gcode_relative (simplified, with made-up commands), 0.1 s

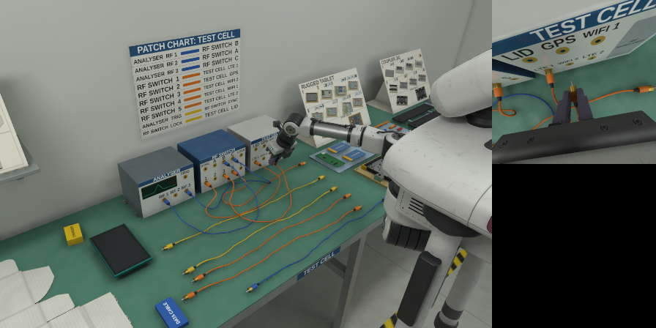R 894 -169 864, 42 -1 -91, -2 -100 0, 13. Base. Camera -65 755 1666, 66 -54 -52, -62 -78 2

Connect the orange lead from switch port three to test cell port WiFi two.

G91 G1 X2.3 Y0.6 Z-3.1 A0.0 B-0.1 C0.3 S0.0
